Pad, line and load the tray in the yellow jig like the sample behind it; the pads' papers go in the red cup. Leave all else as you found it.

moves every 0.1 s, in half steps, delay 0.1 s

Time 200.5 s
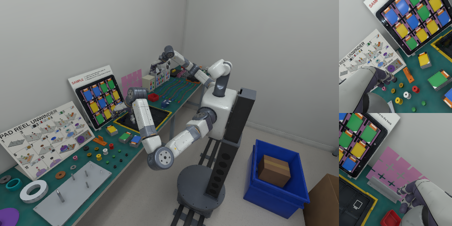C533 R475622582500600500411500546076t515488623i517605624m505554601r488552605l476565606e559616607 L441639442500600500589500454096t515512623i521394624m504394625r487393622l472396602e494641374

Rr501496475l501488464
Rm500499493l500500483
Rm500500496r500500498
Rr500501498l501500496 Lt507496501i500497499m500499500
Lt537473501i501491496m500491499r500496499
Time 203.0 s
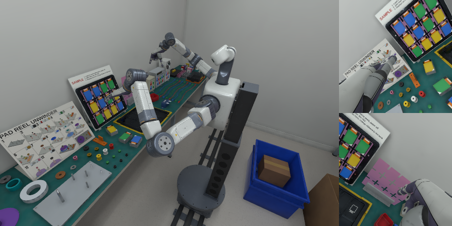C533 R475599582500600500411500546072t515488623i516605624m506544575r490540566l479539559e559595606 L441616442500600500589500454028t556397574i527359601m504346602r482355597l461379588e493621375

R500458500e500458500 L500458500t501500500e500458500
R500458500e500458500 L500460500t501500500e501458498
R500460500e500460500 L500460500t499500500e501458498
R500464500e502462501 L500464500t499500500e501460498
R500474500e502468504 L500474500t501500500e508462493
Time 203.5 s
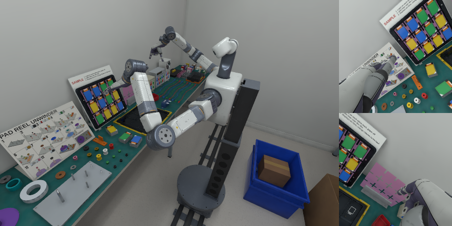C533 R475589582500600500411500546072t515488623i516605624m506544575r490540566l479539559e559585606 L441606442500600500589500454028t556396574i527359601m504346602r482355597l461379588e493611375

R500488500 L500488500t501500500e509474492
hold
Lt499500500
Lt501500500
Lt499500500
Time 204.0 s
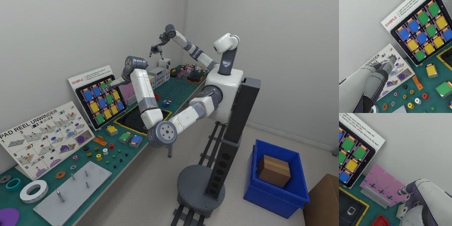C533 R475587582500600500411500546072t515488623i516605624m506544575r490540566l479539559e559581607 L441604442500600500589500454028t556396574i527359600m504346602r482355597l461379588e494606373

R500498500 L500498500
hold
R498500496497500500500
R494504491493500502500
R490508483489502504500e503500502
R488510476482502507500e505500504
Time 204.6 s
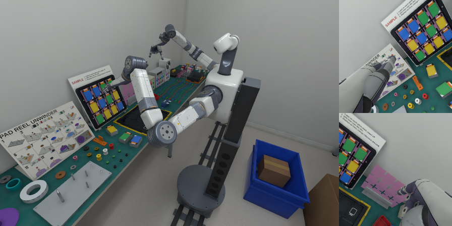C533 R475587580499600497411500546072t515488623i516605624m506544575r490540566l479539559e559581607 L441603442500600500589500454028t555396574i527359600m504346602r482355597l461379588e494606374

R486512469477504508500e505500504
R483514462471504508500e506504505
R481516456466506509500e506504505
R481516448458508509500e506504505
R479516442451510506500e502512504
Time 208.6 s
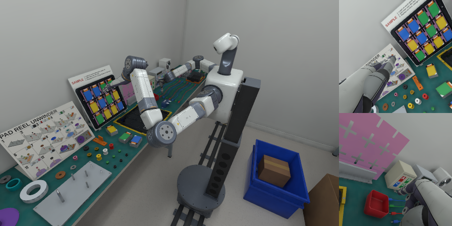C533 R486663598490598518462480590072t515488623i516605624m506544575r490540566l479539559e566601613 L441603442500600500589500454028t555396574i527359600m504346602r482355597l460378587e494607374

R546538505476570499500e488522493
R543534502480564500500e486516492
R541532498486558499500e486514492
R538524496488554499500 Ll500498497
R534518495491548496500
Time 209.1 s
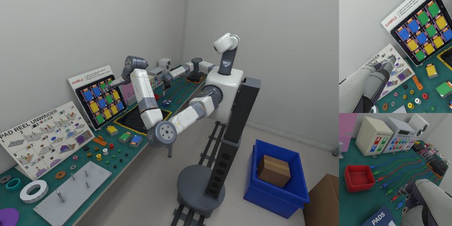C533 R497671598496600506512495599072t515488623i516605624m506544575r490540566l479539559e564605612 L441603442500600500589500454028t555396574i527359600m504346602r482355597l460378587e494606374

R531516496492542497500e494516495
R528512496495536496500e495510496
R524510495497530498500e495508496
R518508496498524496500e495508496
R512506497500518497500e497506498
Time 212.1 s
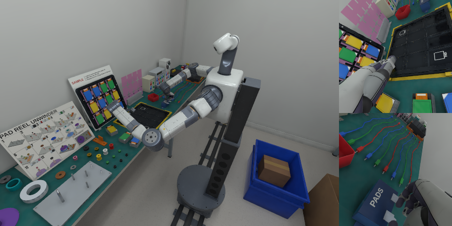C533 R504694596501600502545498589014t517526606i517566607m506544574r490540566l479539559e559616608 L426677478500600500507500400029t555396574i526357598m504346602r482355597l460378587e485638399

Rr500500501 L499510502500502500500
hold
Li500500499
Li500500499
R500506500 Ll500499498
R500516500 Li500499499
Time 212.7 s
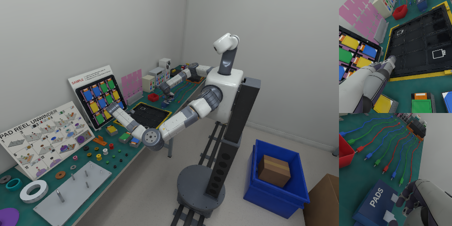C533 R504694596501600502545498589014t517527606i517567608m506544575r490540566l479539559e559616608 L426679478500600500505500400027t555396574i526361602m504346602r482355597l460378586e484639401

R500524500500502500500 Li501496495
R500524500 Ll499498497
R500520500
R500518500
R500512500 Li500497496
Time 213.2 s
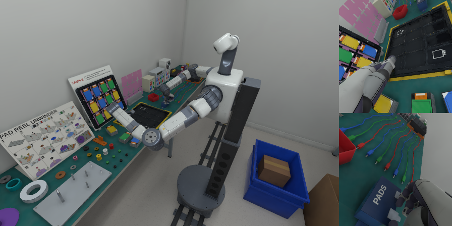C533 R504699596501600502546498589014t517527606i517567608m506544575r490540566l479539559e559618607 L426679478500600500505500400028t555396574i527360601m504346602r482355597l461379588e484639401

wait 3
R500502500
R500504500
hold
R500504500
hold
hold
Rt501505500i500495500
hold
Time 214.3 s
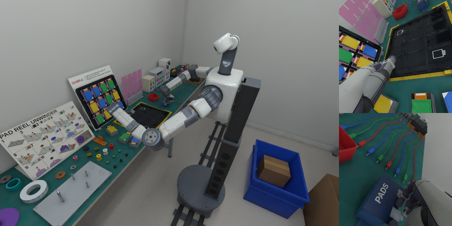C533 R504701596501600502546498589013t517527606i517567607m506544575r490540566l479539559e558619606 L426679478500600500505500400028t555396574i526359601m504346602r482355597l460379587e484639401

hold
Ri500496501
Ri501496501
Rt500497500i500500501
Rt500499499i500499499m500500499r500500499
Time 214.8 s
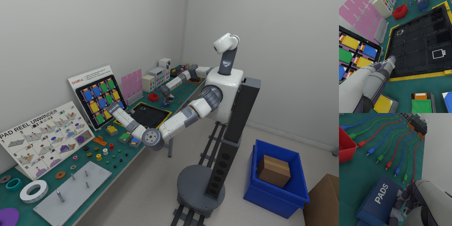C533 R504701596501600502546498589006t518531606i518562608m506544574r490540566l479539559e558619606 L426679478500600500505500400028t555396574i526359601m504346602r482355597l460379587e484639401

Rt500501499i500498498m500500497r500500497l500500497
Rl501500497
Rt500503500i500496499m500500497r500500497
Rm500500497r500500497l501501498
Rm500500497r500500497l500500498
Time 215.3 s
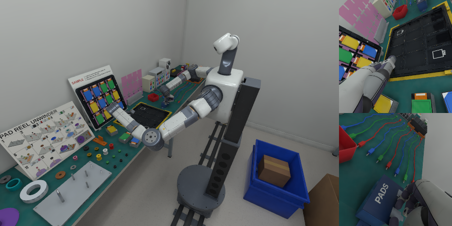C533 R504701596501600502546498589006t518532606i518562607m506544571r490540563l479540556e558619606 L426679478500600500505500400028t555396574i526359601m504346602r482355597l460378587e484639401

Ri501496499m500500497r500500497l500500498
Rm500500497r500500497l500500498
hold
Rm500500497r500501498l500501498
hold
R500502500
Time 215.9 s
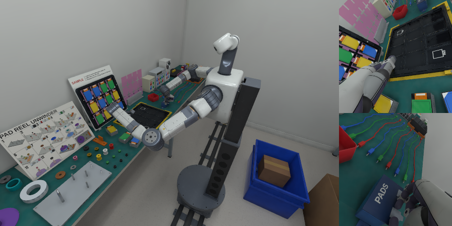C533 R504701596501600502546498589006t518532606i518562607m506544566r490540559l479540553e558619606 L426679478500600500505500400028t555396574i526359601m504346602r482355597l460378587e484639401

R500500500m500501499r499501499
hold
R500498500
hold
R500496500
R498494499t500503498i501495498r500501500
R498492499
R500492500
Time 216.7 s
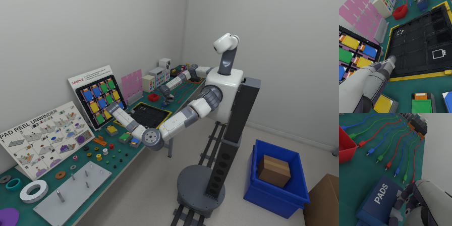C533 R504700596501600502546498589006t518532606i518562608m506545564r490541558l478541552e559619606 L426679478500600500505500400028t555396574i526359600m504346602r482355597l460378587e484639401

R500490500
R499488502500498500500
R487488498500490500500
R474488495500480500500e486484495
R460488490500470500500e482484491
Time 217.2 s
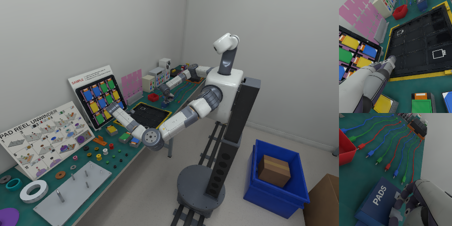C533 R504698596501600502544498590006t518532606i519562608m506545564r490542558l478541552e559618607 L426679478500600500505500400028t555396574i526359600m504346602r482355597l460378586e484639401

R452488491500464500500e480484490
R446490489502458501500e478486489
R444494491502456501500e477484488
R443498490500456500500
R443498490500456500500
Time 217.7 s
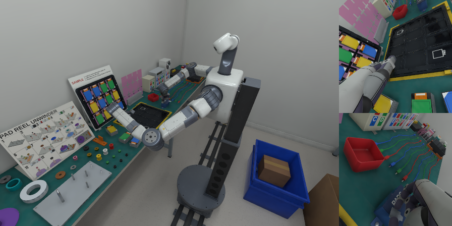C533 R492695594500600503516497599006t518532606i519562608m506545564r490542558l478541552e554614604 L426679478500600500505500400028t555396574i526359600m504346602r482355597l460378586e484639401

R444500488500456500500
R444502488500456500500
R443508490499458502500
R443512490499456502500
R443516490500456500500e487502488
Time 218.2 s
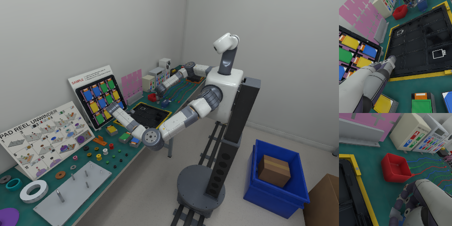C533 R477696591500600502477498597006t518532606i519562608m506545564r490542558l478541552e549613601 L426679478500600500505500400028t555396574i526359600m504346602r482355597l460377586e484639401

R443516490500456500500e485502486 Ll500499498
R443518490502458501500e482500484
R443518490500456503500
R443516490499456502500
R444516491499456502500
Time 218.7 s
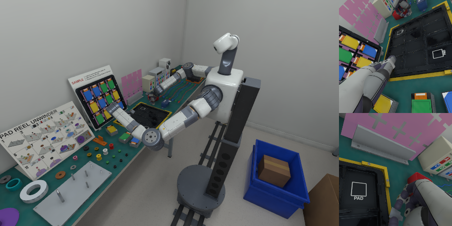C533 R464700588499600502444498583006t518532606i519562608m506545564r490542558l478541552e545614598 L426679478500600500505500400028t555396574i526359600m504346602r482355597l460378587e484639401

R444516491500458500500
R446516489502458501500
R448516489500462500500
R454518491499464502500
R458522493499468502500e484514475
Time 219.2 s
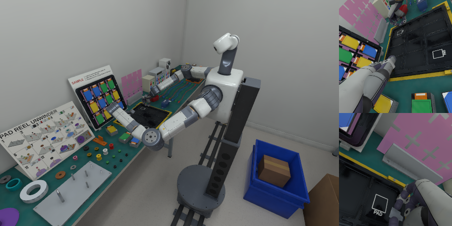C533 R451704586499600502419498559006t518532606i519562608m506545564r490542558l478541552e542618593 L426679478500600500505500400028t555396574i526359600m504346602r482355597l460378587e484639401

R464524495500472503500e482514474
R475516496502482501500
hold
hold
hold
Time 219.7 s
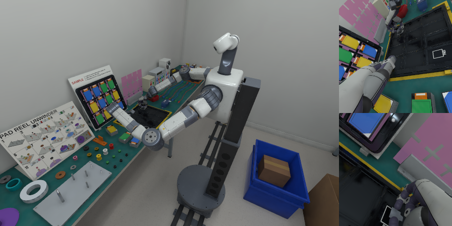C533 R445707585498600502411498545006t518532606i519562608m506545564r490542558l478541552e539619589 L425679478500600500505500400028t555396574i526359600m504346602r482355597l460378587e484639401

hold
hold
R502510501
R502516501500502500500
R502520501
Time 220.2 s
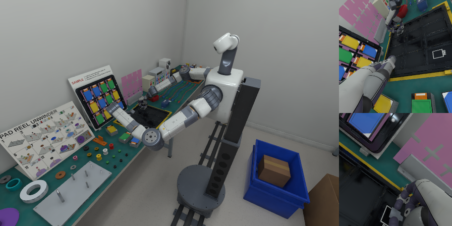C533 R445708585498600502411497545006t518532606i519562608m506545564r490542558l478541552e539620589 L426679478500600500505500400028t555396574i526359600m504346602r482355597l460378587e484639401

R500516500
R500514500
R500512500
R500508500
hold
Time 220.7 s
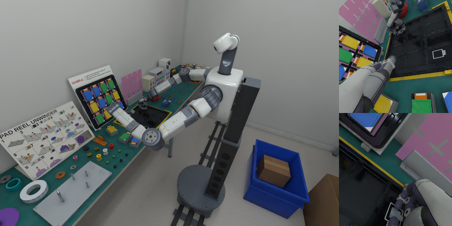C533 R445712585498600502411497546006t518532606i519562608m506545564r490542558l478541552e539623587 L426679478500600500505500400028t555396574i526359600m504346602r482355597l460378587e484639401

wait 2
Rt501502499i500496499
Rt500501500i500499500 Li500500499
Rt500499500i500501500
Rt500497501i500503500
Li500500499
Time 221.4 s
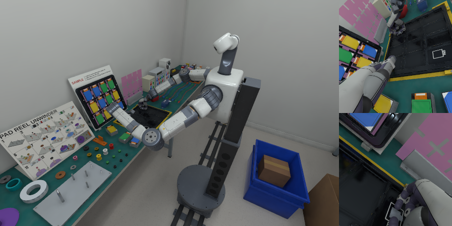C533 R445712585498600502411497546007t518531606i519562608m506545564r490542558l478541552e539623587 L426679478500600500505500400027t555396574i526361602m504346602r482355597l460378586e484639401

Rt500497500 Li501496495
hold
R499500502i500501500 Ll500499498
R499498502
R500492503
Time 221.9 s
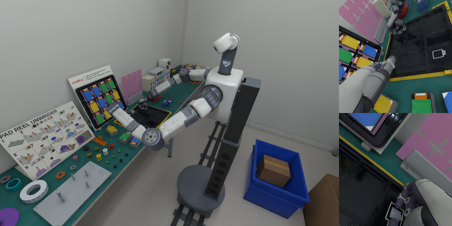C533 R445712585498600502411497546011t518529606i519564608m506545564r490542558l478541552e539623587 L426679478500600500505500400028t555396574i527360601m504346602r482355597l461378587e484639401

R502488504498498499500i500501500m500500501r500500501l500500501
R502488504i499500500m500499505r500498503l500499504 Li500497496
Rt499501500i499500500m500500506r500497504l500499503
Rm500500506r500497504
Rm500500505r500499503l500500502
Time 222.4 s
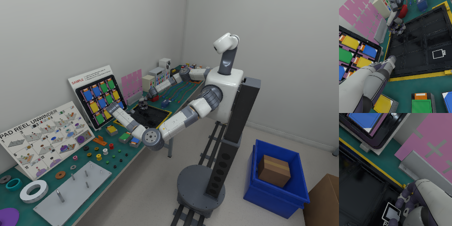C533 R445710586498600501411498545011t518529606i518565608m506544569r490540561l478540555e539622588 L426679478500600500505500400028t555396574i526360601m504346602r482355597l461379588e484639401

Rm500499504
Rt500505500i500495500r500501504l501499504
Rr500501503
hold
Ri500495500
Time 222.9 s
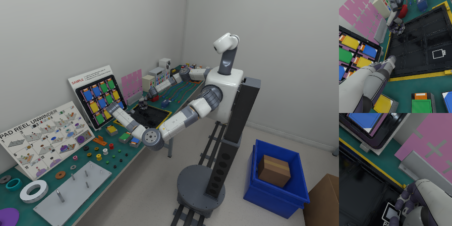C533 R445710586498600501411498545004t517533606i518561608m506543574r490540566l479539559e539621588 L426679478500600500505500400028t555396574i526360601m504346602r482355597l461379588e484639401

Ri500495500
Rt500498500i500499499
Rt501501499i501497498m500500499r500500499l500500499
Rt500503500i500498500m500500501r500501500l500501500
hold
Rt500502501i500501501l500500501
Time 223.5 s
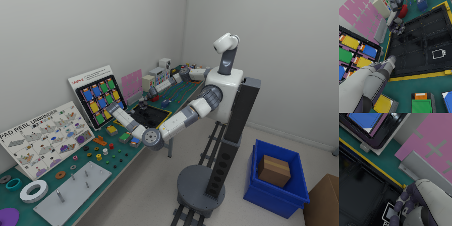C533 R445710586498600501411498545000t518535606i519556607m506543573r490540566l479539559e539621588 L426679478500600500505500400028t555396574i526360601m504346602r482355597l461379587e484639401

Rt500501499i500498499m500501499r500500499l500500499
Rt500502500i500499500m500501500r500499500l500499500
Rt500500499i500497499m500500499r500500499l501500499
R499500502500496500500t501502499i501496499m500500497r500500497l501500498
Rt500501500i500501500m500500501r500500501l501500500
R500502500t500501501r500500501l500500501
R500504500m500500502
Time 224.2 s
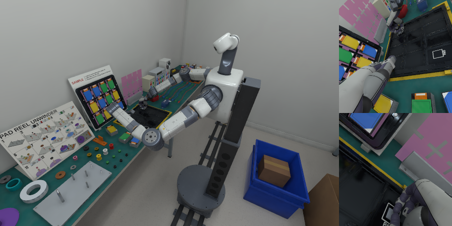C533 R445710586498600501410498544000t518538605i519553607m506543572r490540564l479539558e539621588 L426679478500600500505500400028t555396574i526360601m504346602r482355597l461379587e484639401

R500508500
R500510500
R501514498
R500514500
R500518500
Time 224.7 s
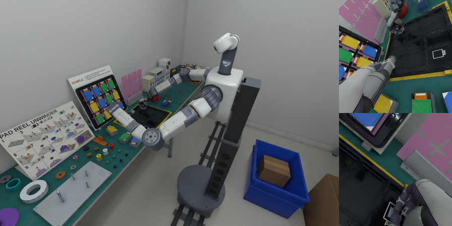C533 R445712586498600501410498544000t518539606i519556607m506544574r490540566l479539559e539623588 L426679478500600500505500400028t555396574i526360601m504346602r482355597l461378587e484639401

R500518500
R500518500t500499501
Rt500500501i500500501 Ll499498497
Rt500502500i500498500m500500497r500500497l500500498
Rl501500497
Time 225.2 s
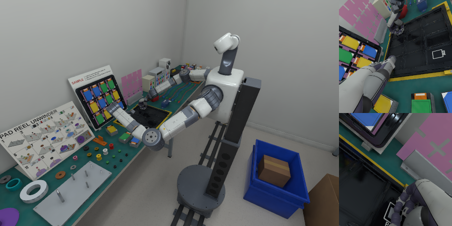C533 R445712586498600501410498544000t517539605i519555606m506543574r490540566l479539559e539624587 L426679478500600500505500400028t555396574i526360601m504346602r482355597l461378587e484639401

R503516500r500500498l501500498
R503506500t501499501i500501501
R504498501t500496502i499504502m500500502r500500502l500500502
R508496509500500500500t500493502i499506502
R514498518t500493502i499506502r500500502 Li500497496
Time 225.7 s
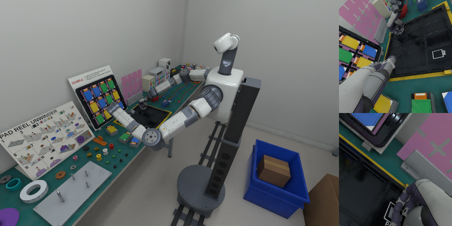C533 R445712586498600501410498544000t518539605i519555606m507544572r490540564l479539558e540623588 L426679478500600500505500400028t555396574i526360601m504346602r482355597l460378587e484639401

R515500524t500494502i499505502m500500502l500500501
R512502521t500497501i499504501e507494510
R506506512t500499500e502496504
R501508506t500501500i500501500
R500508500 L500502500
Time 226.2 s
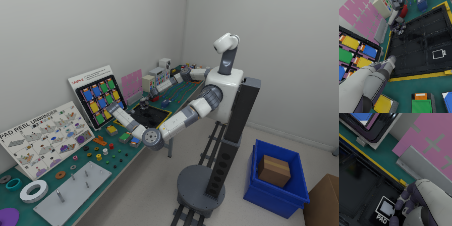C533 R448712590498600501410498544005t518533607i518562608m507544575r490540566l479539559e541622591 L426679479500600500505500400028t555396574i526359601m504346602r482355597l460378587e484639401

R500508497t500502500i500499500m500500499
Rt500504499i500496499m500500497r500500497l500500498
R499508494l501500497
R499508494m500500497r500500497
R499508494m500500497r500500497l501501497
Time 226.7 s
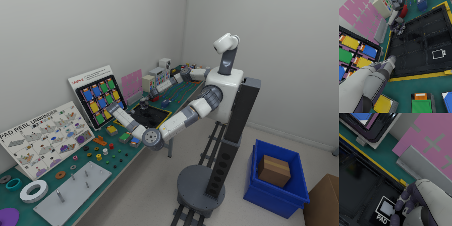C533 R447712590498600501410497544000t518537605i518559607m507544572r490540564l479539558e541622590 L426679479500600500505500400028t555396574i526359601m504346602r482355597l460378587e484639401

Rm500500497r500500497
Rt500499501m500500497l500500498
Rt500498501i500501501r500501499l500501499
hold
Rt500497501m500500501r500501501l500500501
Rt501500501i500500501
R501508498
hold
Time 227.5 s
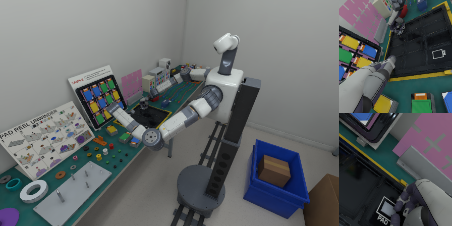C533 R447712589497600501410497544000t518538605i519557606m507544569r490541561l479540555e541623590 L426679478500600500505500400028t555396574i526359601m504346602r482355597l460378587e484639401

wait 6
R501506498
Ll500499498
hold
Ll500498497
Ll500498497
hold
hold
R501504498t500501500i500498500m500500499r500500499l500500499
Rm500501498r499501498l500501498
Rt500502500
Rm500500498r500501498
Ri500498500
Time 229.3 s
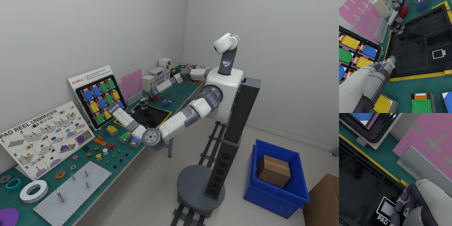C533 R447712589498600501410497544000t518539605i519556607m507544567r490542559l478541554e541622590 L426679478500600500505500400028t555396574i526359600m504346602r482355597l461379588e484639401

R501504498t500502499m500500499r500500499
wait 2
R501502498
R501500498
R501496498
R501492498t500501500m500500501
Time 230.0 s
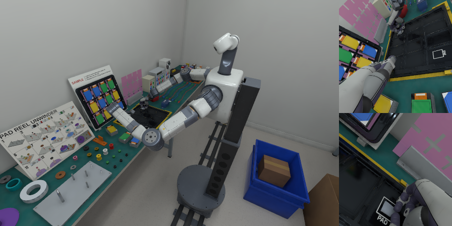C533 R447712589498600501410498544000t518539605i519556607m507544566r490542558l478541553e541622590 L426679478500600500505500400028t555396574i526359600m504346602r482355597l461379587e484639401

R500488500r500500501
R500482503500498500500 Ll499498497
R505470516503494500500t500502499l501500501
R514460535507490498500
R523450560510482497500e529454542
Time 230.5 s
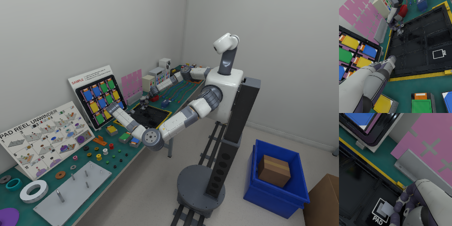C533 R448708591498600502409497542000t518539606i519556607m507544567r490542559l479541554e542620592 L426679478500600500505500400028t555396574i526359600m504346602r482355597l460379588e484639401

R532448577511476496500e537448548
R539448592514472495500e543450550
R542458597516470495500e548460546
R543474600516470495500e544472538
R543488602516468495500
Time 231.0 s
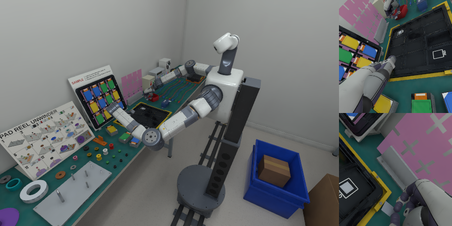C533 R457696613500599514402497520000t518539606i519556607m507544567r490542560l479541554e553608605 L426679479500600500505500400028t555396574i526359600m504346602r482355597l460379588e484639401

R541498598516468495500
R539502594515470496500
R531504576512476497500
R524504555510484497500
R513500530507490498500
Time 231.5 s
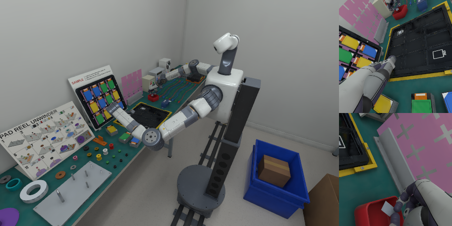C533 R465696632499597524400499500000t518539606i519556607m507544567r490542560l479541554e560609609 L426679479500600500505500400028t555396574i526359600m504346602r482355597l460379588e484639401

R506500512
hold
hold
hold
R500516500
R500532500
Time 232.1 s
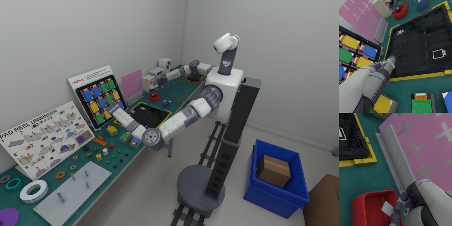C533 R466696635499597526400500497000t518539606i519556607m507544567r490542560l479541554e562611610 L426679478500600500505500400028t555396574i526359600m504346602r482355597l460379587e484639401

R500542500
R499536502
R500524503
hold
hold
